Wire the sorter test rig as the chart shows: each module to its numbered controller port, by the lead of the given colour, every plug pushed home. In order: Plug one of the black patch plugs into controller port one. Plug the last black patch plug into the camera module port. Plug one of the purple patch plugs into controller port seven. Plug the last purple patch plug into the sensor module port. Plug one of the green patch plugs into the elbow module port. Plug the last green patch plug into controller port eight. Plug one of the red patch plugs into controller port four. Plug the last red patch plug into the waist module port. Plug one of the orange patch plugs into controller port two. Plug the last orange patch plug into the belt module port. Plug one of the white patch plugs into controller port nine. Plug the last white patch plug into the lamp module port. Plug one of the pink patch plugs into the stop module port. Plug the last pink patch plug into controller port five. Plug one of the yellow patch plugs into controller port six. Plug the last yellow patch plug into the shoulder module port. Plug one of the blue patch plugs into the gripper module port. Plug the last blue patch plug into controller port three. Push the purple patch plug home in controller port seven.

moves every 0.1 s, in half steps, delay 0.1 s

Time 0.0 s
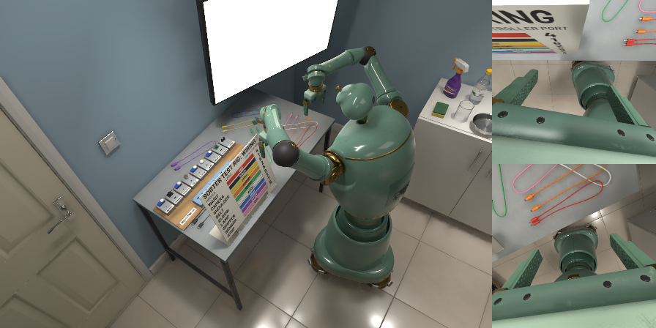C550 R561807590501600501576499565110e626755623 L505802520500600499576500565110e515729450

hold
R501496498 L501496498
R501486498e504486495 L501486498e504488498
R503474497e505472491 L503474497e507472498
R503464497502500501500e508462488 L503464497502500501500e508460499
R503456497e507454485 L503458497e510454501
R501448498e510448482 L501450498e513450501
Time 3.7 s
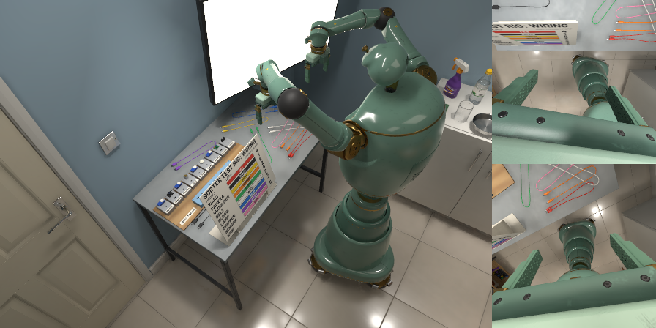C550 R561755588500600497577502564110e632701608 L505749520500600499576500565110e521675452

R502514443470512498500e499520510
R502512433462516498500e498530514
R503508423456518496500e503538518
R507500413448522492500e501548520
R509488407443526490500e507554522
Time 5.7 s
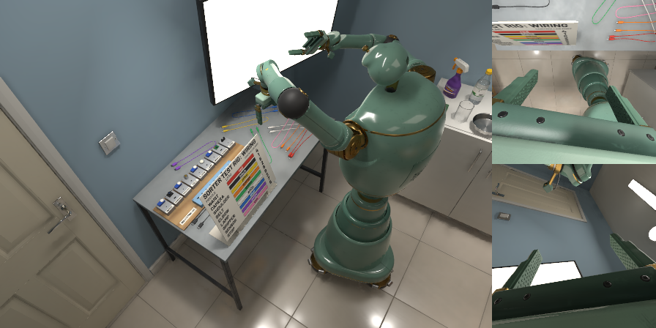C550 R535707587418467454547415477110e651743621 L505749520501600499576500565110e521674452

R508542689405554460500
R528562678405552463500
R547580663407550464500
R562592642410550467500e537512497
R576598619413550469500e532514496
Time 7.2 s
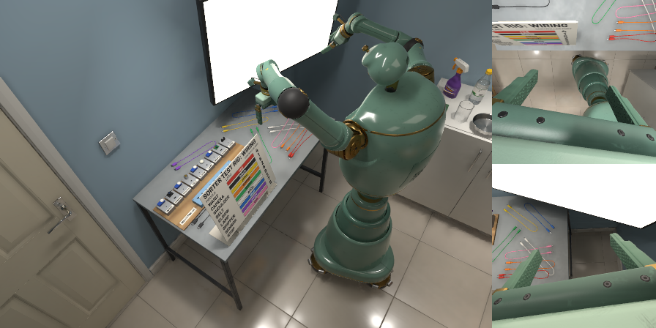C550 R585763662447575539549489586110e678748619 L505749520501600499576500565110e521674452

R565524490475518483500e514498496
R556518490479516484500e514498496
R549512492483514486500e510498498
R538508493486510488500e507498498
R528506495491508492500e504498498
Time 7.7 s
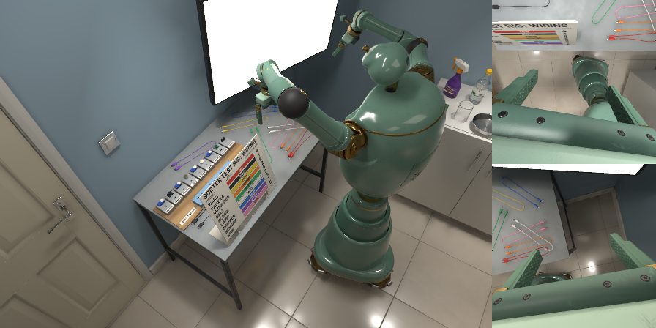C550 R601769659465589529562499578110e682748618 L505749520501600499576500565110e521675452

R520504496494506495500e504500498
R511502496
hold
hold
R504518483497504495460
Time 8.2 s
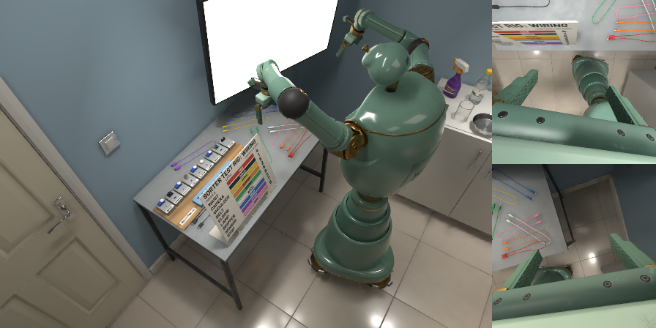C550 R605770659470592526566500575110e683748617 L505749520500600499576500565110e521674452

R507540464494508492460
R510562443489514488460
R513578427485518484460
R514588420479522482465
R514588417476524482500
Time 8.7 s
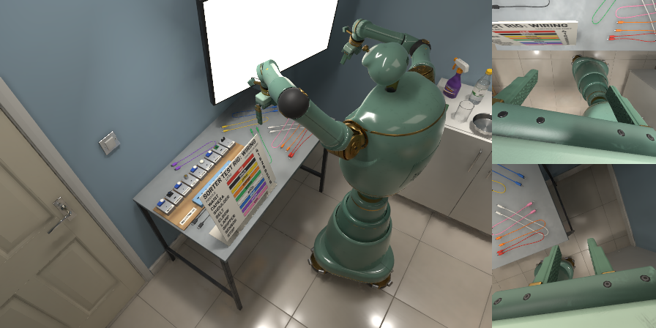C550 R607783647480596521573500569030e686749616 L505749520500600499576500565110e521674452

R513586415475526481500
R514586414472528481500
R514586414469528481500
R514586414468528482500
R511586414468528485500
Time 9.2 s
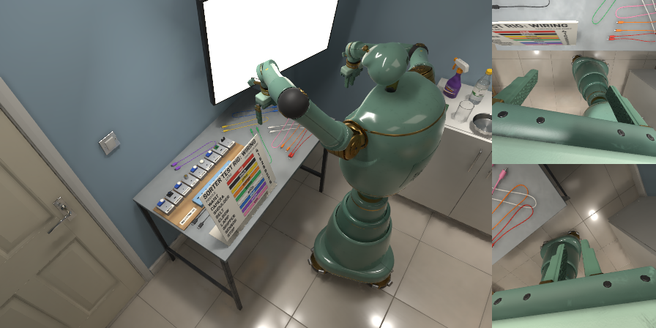C550 R611806625500600499587500549024e683755616 L505749520500600499576500565110e521674452

R510584416468528488500
R510588421468526488500
R507586434471524491500
R504556461483516496500
hold
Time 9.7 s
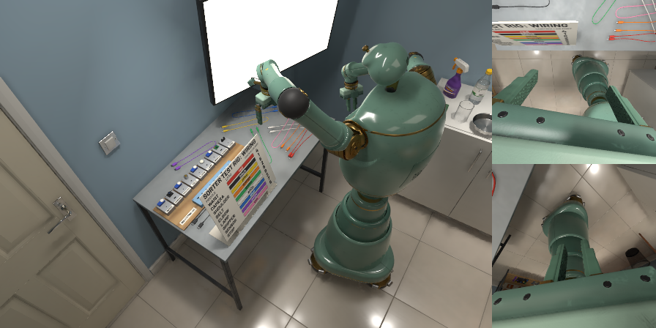C550 R614830604509595470597499526024e680765613 L505749520500600499576500565110e521674452

R501500498
hold
hold
B501502502
B504504507
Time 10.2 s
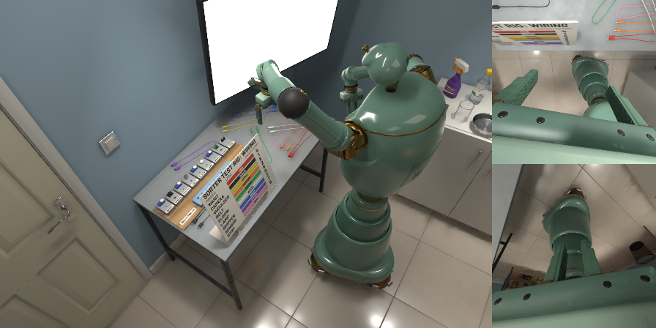C550 R614832602508594467597499523024e681766613 L505749520500600499576500565110e521674452

B507507512
B510511517
B513515522
B515517526
B518520530
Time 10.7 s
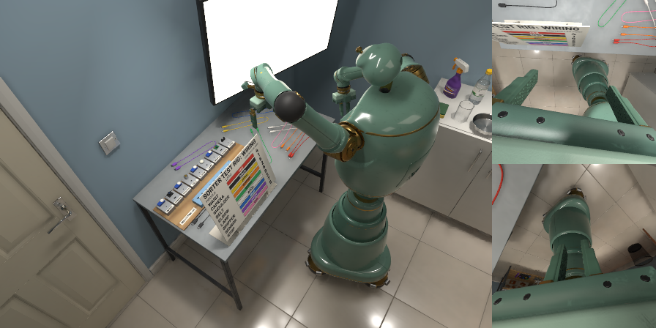C550 R602833602510594468596500528024e668766616 L497749514500600499572500569110e517674447

B520523534
B522525538
B524528542
B525530545
B527531547
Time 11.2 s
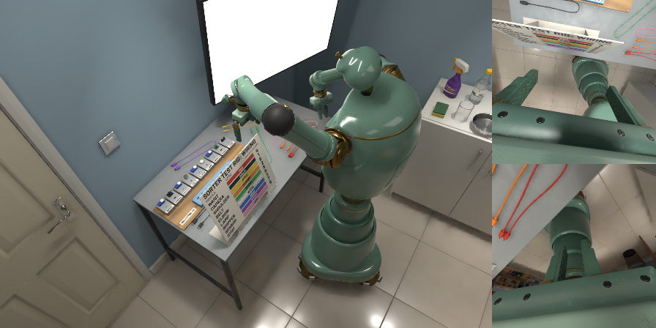C550 R576832599514594469592500539024e635766620 L481749500501600499564500577110e508674434

B528533549
B529535551
B529535552
B530535553
B530535554
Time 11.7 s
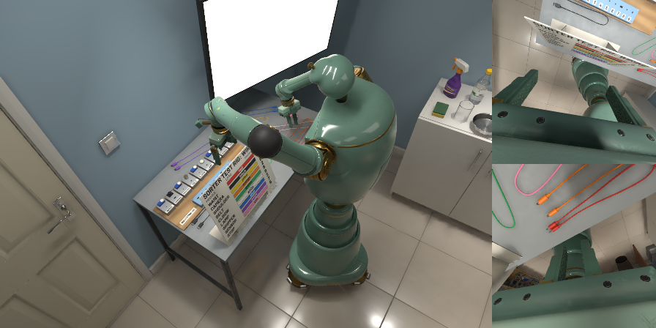C550 R535833587519594472583499555024e589766619 L460749473501600499549500587110e498674412

B530535553
B530535552
B529535551
B528533549
B527531547
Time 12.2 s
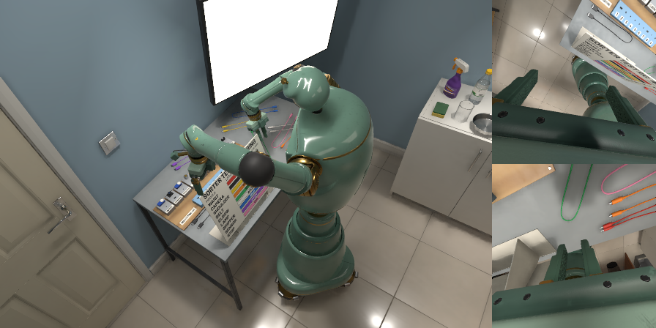C550 R490833565525594477570499572024e541766609 L442749437501600500529500596110e492674389

B525529544
B523527541
B521525537
L503498500 B520523534
B518520530
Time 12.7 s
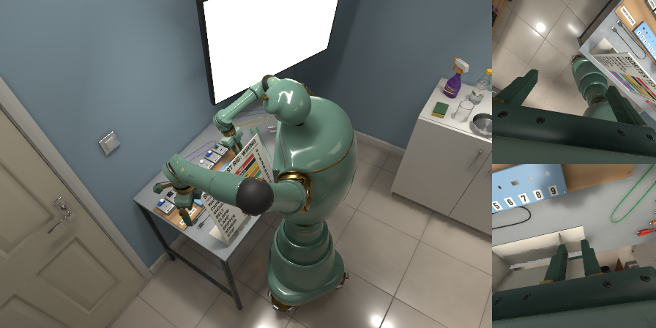C550 R463832544528594481558499581024e504766594 L434749411501600500515500599110e490674369

B515516525
B512513521
B509511516
B506508511
B503504506
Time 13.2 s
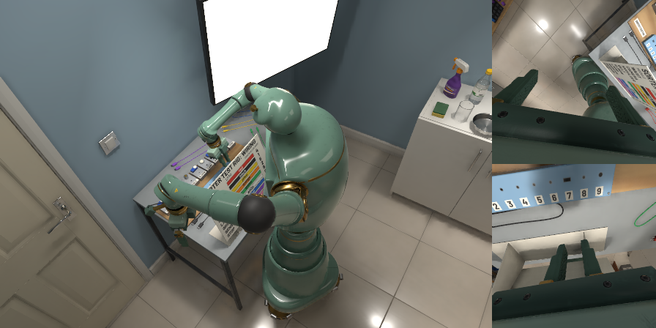C550 R446832528530594484550499587024e484766583 L431749392501600500504500600110e491674357

hold
hold
hold
hold
hold
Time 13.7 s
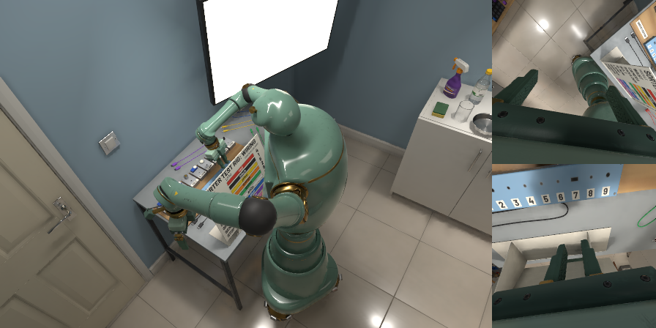C550 R445832526530594484549500587024e482766582 L431749390501600500503500600110e491674356

hold
hold
R511546491495510490500
R517590483489518482500
R515600486489518482500
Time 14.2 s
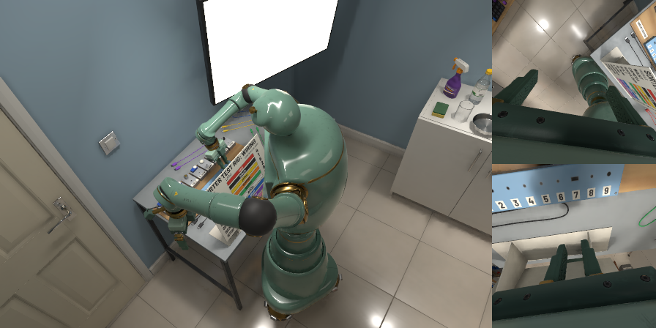C550 R445836525532593482551499586024e482768581 L431749390501600500503500600110e491674356

R507584495491514489500
R504566498494508495500
R503550500
R500528500
hold
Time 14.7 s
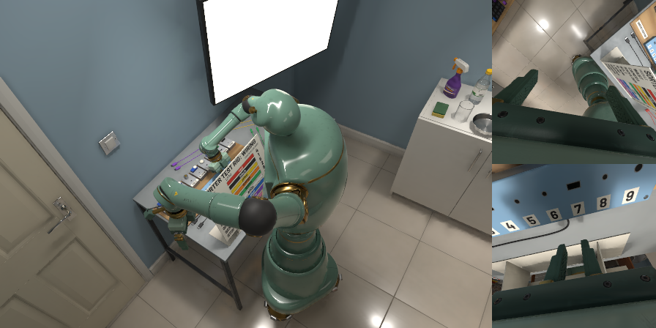C550 R447856523539588472559500580024e482779575 L431749390501600500503500600110e491674356

hold
hold
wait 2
R500498497
hold
hold
